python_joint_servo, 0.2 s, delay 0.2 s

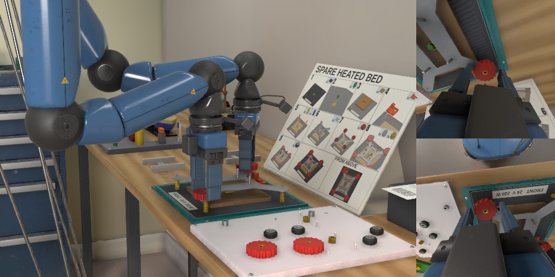R joints -15 -9 115 0 -106 -169, 366 -140 42, 0 0 -100, -7 100 0, 60. L joints -22 23 75 0 -98 169, 543 35 44, 0 1 -100, 53 85 1, 61. Torso joints 727. Base. Camera -97 -1289 405, 37 91 -20, 93 -38 0
right.servo_j([-0.254, -0.154, 2.000, 0.005, -1.849, -2.957])
right.gripper.move(0.060)
left.servo_j([-0.376, 0.405, 1.304, -0.007, -1.707, 2.954])
left.gripper.move(0.061)
torso.move(0.727)
base.move(0.000, 0.000, 0.000)

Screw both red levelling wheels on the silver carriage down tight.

right.servo_j([-0.252, -0.154, 1.998, 0.005, -1.848, -2.951])
right.gripper.move(0.014)
left.servo_j([-0.375, 0.407, 1.298, -0.007, -1.705, 2.954])
left.gripper.move(0.019)
